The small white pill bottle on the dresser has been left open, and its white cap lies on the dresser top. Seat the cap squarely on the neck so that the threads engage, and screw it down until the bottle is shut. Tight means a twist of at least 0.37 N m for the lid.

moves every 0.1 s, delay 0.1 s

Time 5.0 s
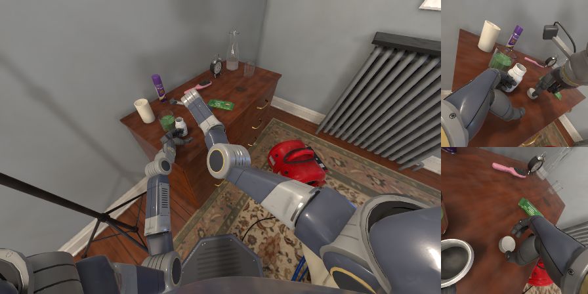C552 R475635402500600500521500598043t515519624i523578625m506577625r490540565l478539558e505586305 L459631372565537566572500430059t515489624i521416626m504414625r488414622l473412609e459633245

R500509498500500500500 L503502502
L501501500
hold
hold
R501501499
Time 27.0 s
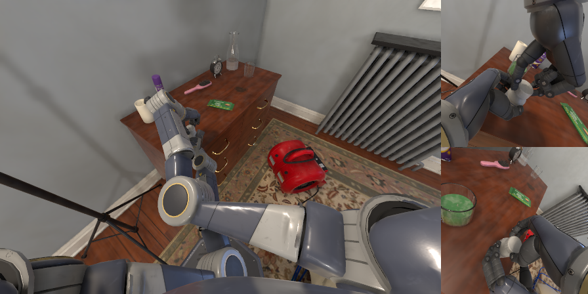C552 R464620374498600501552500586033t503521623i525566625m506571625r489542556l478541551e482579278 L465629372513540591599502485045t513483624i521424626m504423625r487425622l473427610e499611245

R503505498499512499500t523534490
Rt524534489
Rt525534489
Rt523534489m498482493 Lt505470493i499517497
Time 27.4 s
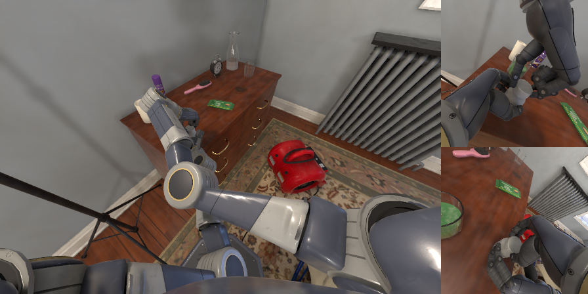C552 R464620374500600502567499574033t503520623i525566625m507571625r489542556l478541551e484577283 L465629372514540590599502484044t513482624i521424626m504423625r487424622l473427610e499611245

R502504499499500501500t513516498i498493498m499491497 Lt502485498i499508499m500505499r500503499
R502504499499496501500t499500500i499500500m500500501 Lt500501500i500499500m500499500r500499500
R502503499499494500500t499499500i500502500m501502500 Lt500502500i500498500m500498500r500498500l500498500
R502501498500493500500t499499499i500503500m500504500 Lt500502500i500497500m500497500r500497500l500496500
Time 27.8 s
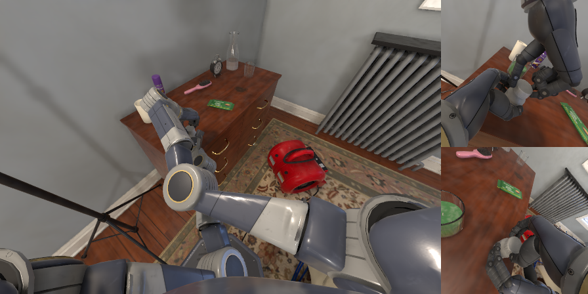C552 R464620374499600501564500577035t504518623i525566625m507570625r489542556l478541551e484578282 L465629372514540591599502484046t513484624i521424626m504422625r487424622l473427610e499611245

R502501498500492500500t500498500i500504500m500504500 Lt500502500i500496500m500496500r500496500l500495500
R502499499500491500500t504494500i500511500m500508500r500499502l500499502 Lt501508500i500492500m500492500r500491500l500487500
R501491500500493500500t508486501i499519500m500515500r501497503l500499503e496492497 Lt502512500i500490500m500490500r500489500l500485499
R502479500501497500500t510489501i499516500m499512500r500498506l501498506 Lt502509500m500493500
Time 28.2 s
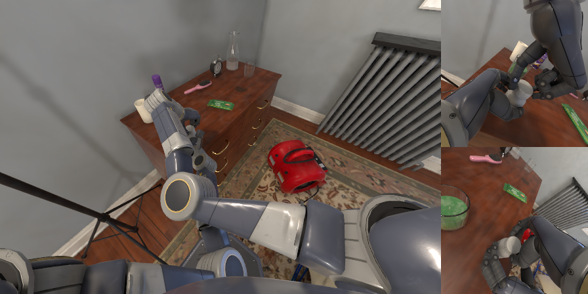C552 R465620374499600501556500583041t503516623i525570625m507575625r489542556l478541551e483580278 L464629372512540591599502486053t513487624i521420626m504419625r487420622l472423610e499612245

R504466504505497502500t507494501i499509500m499507500r500499504l500500504 L499500493501502499500t501504501m500497500
R508458508509496503500t504500501r500500503l500500502 L496500483502506499500
R510462510510496504500r500500502l500500502 L494500479502508499500t500499501
R510474510508496503500t502501500r500500502 L493500482502507499500t500499500
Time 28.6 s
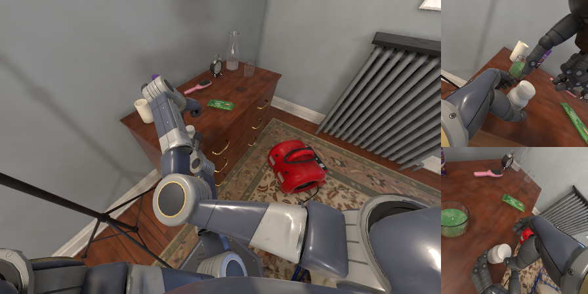C552 R466609375497600506550497587068t513505624i524587626m506587625r490540562l478540556e481576276 L464629370515539591599501483071t515497624i521411626m504411625r487410622l472409609e500611241

R510481511506497502500r500500502e499492501 L492501485502506499500
R510483512506497502500r500500502l501500502e499491502 L491501486502506500500e482518483
R509484511506497503500r500500502 L492500487502507500500e468530480
R509486511506498503500 L491500488502507499500e459534481
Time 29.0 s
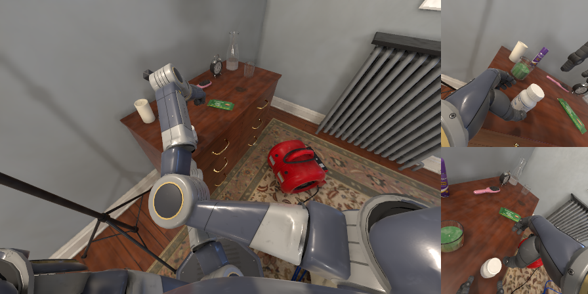C552 R470596382492598518545488589066t515506624i524587626m506587625r490540564l478540558e480574275 L460629362526536590596501472070t515496625i521411626m504411625r487410622l472409608e498613235

R510487512506498502500l500499501 L490501489502507498500e456531483
R511487513506497502500 L490501490501507498500e462522488
R512487513506497502500 L490500491501507499500e482509493
R512489513506498502500 L488500491502507499500e498500498
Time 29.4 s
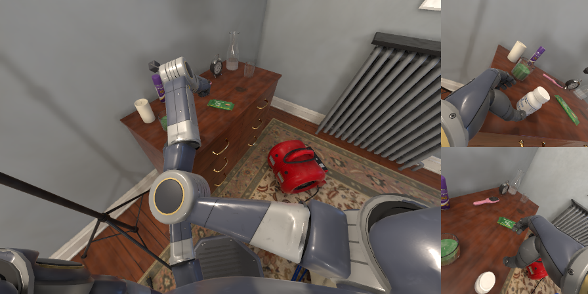C552 R474590387488596525542482589067t515506624i524587626m506587625r490540566l479539560e481572277 L456629358535533588593500463070t515496625i521411626m504411625r487410622l472409608e482625227

R511491513505498502500 L487500491502507499500e503499502
R510491512505498502500 L486500492502507499500e501500504
R508493509504498502500 L489500494502505499500e500501504
L495499496502503500500e501500503
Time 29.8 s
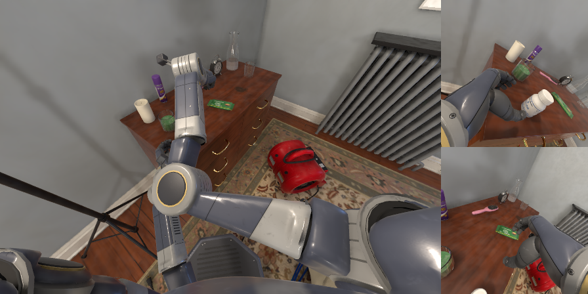C552 R478585393484594532539477589067t515506624i524587626m506587625r490540566l478539560e481571280 L451628354544531584589499454070t515496625i521411626m504411625r487410622l472409608e481625227

R502500500 L500500498e502499503
Le502499502
hold
hold
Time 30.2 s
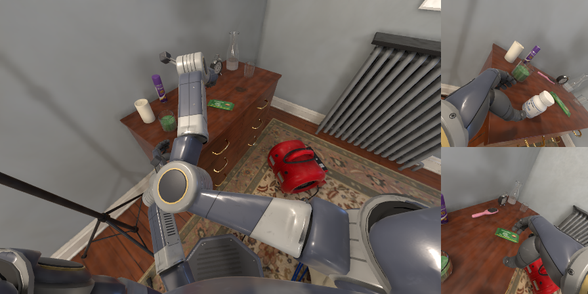C552 R480584395483592534538475589067t515506624i524587626m506587625r490540566l478539560e482571280 L449628353548529583587500450070t515496625i521411626m504411625r487410622l472409608e480626227

hold
hold
hold
hold
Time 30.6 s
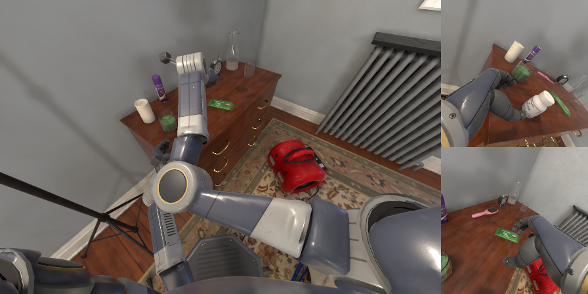C552 R480584395483592534538475589067t515506624i524587626m506587625r490540566l478539560e482571280 L449628353548529583587500450070t515496625i521411626m504411625r487410622l472409608e480626227

hold
hold
hold
hold
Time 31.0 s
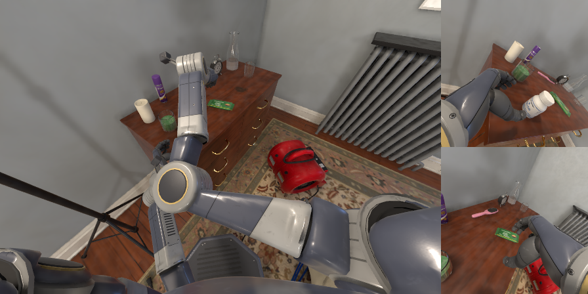C552 R480584395483592534538475589067t515506624i524587626m506587625r490540566l478539560e482571280 L449628353548529583587500450070t515496625i521411626m504411625r487410622l472409609e480626227

done
